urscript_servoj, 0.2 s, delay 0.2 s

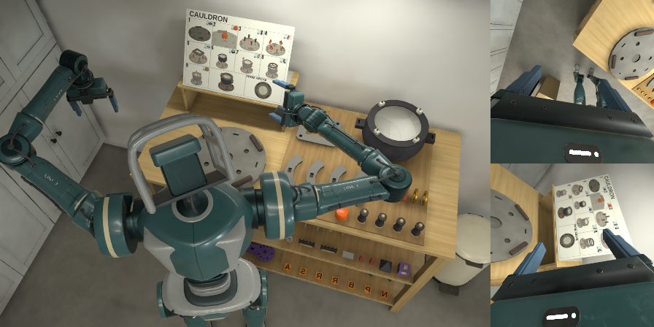R joints 76 88 -79 125 69 -19 -48, 499 -274 354, 81 48 -34, 46 -15 87, 110. L joints 125 51 -110 85 -69 99 -147, 487 314 403, 0 0 -100, 0 -100 0, 110. Torso joints 465. Base. Camera -483 -111 1469, 55 -3 -84, -10 -99 -4
servoj([1.3308, 1.5410, -1.3823, 2.1872, 1.2032, -0.3292, -0.8419]) # right
rq_move(0) # right
servoj([2.1783, 0.8817, -1.9200, 1.4855, -1.2067, 1.7344, -2.5735]) # left
rq_move(0) # left
set_torso([0.465])
set_base([0.000, 0.000, 0.0000])

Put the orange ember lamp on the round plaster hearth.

servoj([1.1722, 1.8020, -1.3023, 2.2171, 1.4028, -0.7623, -0.5840]) # right
